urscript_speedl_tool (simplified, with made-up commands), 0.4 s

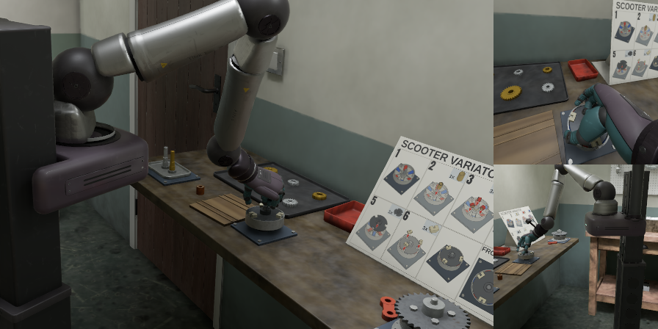R 81 554 1333, -3 85 52, 100 0 7, 38, tips 12 8 124, 14 79 125, 6 43 74, -10 41 66, -21 39 60. Base. Camera 624, 2 33 94, 100 -7 0

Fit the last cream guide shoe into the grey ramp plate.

speedl(in_tool([0.030, -0.012, -0.119, 0.02, 0.05, 0.01]), a=5)
rq_move(179)
set_thumb([0.009, 0.029, 0.004])
set_index([0.001, -0.002, 0.000])
set_middle([0.000, 0.000, 0.000])
set_ring([0.000, 0.000, 0.000])
set_little([0.000, 0.000, 0.000])
set_base([0.000, 0.000, 0.000])
